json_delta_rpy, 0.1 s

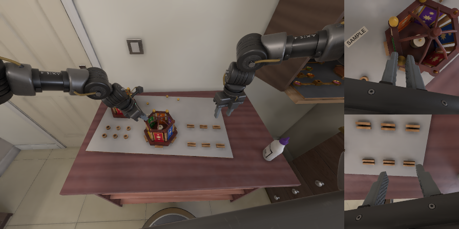R 495 -299 204, 0 0 -100, 8 -100 0, 50. L 582 61 146, 19 -41 -89, -90 -43 0, 15. Base. Camera 128 -12 663, 65 -10 -75, -15 -99 0

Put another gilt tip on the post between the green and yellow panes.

{"left": {"position": {"x": 0.1, "y": 0.0, "z": -1.3}, "grip": 0.00}}
